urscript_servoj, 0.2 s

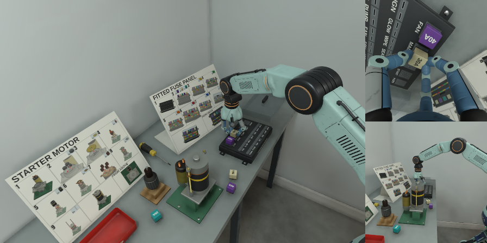R joints 27 44 64 3 62 -24, 548 -291 73, 0 -4 -100, 100 -5 1, 14, tips 0 -34 146, 4 3 145, -6 3 144. Torso joints 207. Base. Camera 224 477 774, 49 -63 -60, -83 -55 -10
servoj([0.4630, 0.7666, 1.1100, 0.0478, 1.0819, -0.4253])
rq_move(229)
set_thumb([0.000, -0.034, 0.146])
set_index([0.004, 0.003, 0.145])
set_middle([-0.006, 0.003, 0.144])
set_torso([0.207])
set_base([0.000, 0.000, 0.0000])

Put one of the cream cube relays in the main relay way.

servoj([0.4622, 0.7800, 1.1147, 0.0484, 1.0672, -0.4247])
rq_move(192)
set_thumb([0.000, 0.004, 0.126])
set_index([-0.032, -0.019, 0.104])
set_middle([0.031, -0.018, 0.105])
